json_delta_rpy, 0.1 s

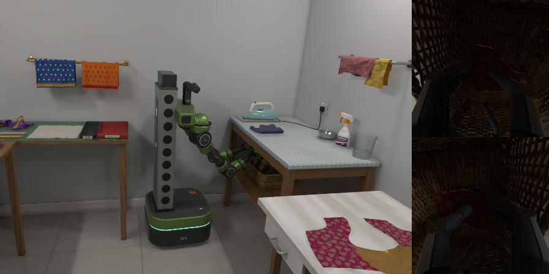R 702 -40 466, -1 7 -100, -100 2 2, 30, tips 0 -24 145, 12 23 147, -12 23 147. L 702 68 464, -1 -7 -100, 100 0 -1, 30, tips 0 24 146, 12 -23 147, -12 -23 147. Base. Camera -488 -2148 1478, 29 91 -30, 96 -28 6

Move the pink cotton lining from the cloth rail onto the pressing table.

{"right": {"position": {"x": 1.3, "y": 0.1, "z": 0.1}, "rotation": {"roll": 0.0, "pitch": -0.3, "yaw": 0.0}}, "left": {"position": {"x": 1.1, "y": 0.0, "z": 0.1}, "rotation": {"roll": 0.0, "pitch": -0.3, "yaw": 0.0}}}
